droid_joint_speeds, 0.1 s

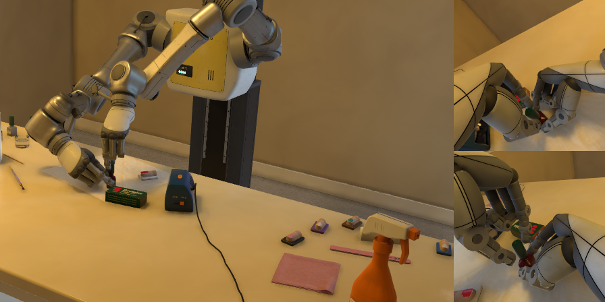R joints 60 8 -21 51 83 -69 3, 733 101 21, -50 63 -59, 78 63 0, 6, tips 16 36 133, 18 68 135, 7 48 67, -11 46 60. L joints 113 34 -130 100 69 -51 126, 732 100 68, 1 -2 -100, -90 -44 0, 12, tips 15 -31 134, 16 -71 136, 7 -47 80, -11 -44 71. Torso joints 580. Camera 1950 1024 637, -85 -41 -32, -46 88 8

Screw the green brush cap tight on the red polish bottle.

[0.00, 0.00, 0.00, 0.02, 0.00, 0.00, 0.01, 1.00, 0.000, 0.000, 0.000, 0.000, 0.000, 0.000, 0.000, 0.000, 0.000, 0.000, 0.000, 0.000, -0.03, 0.01, 0.08, -0.02, 0.03, -0.11, 0.05, 0.89, 0.000, 0.000, 0.000, 0.000, 0.000, 0.000, 0.000, 0.000, 0.000, 0.000, 0.000, 0.000, -0.002]
